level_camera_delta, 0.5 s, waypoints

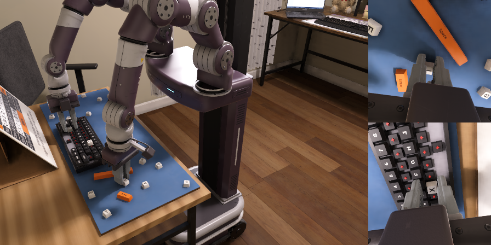R -412 585 895, 5 100 -8, -86 0 -51, 25. L -187 607 655, -9 99 5, 56 1 83, 15. Base. Camera 1399, 0 54 84, 100 1 0

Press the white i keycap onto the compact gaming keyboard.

R550480600522556494500 L440450570500520499497 B501499500
